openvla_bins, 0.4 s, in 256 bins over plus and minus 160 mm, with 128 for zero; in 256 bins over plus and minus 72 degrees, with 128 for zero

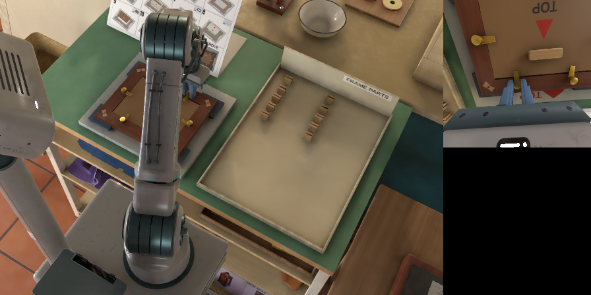R -95 -162 1580, -4 52 85, -86 -45 23, 14. Base. Camera 1319, 4 -52 -85

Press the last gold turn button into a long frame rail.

128 129 130 128 128 128 58 128 128 128
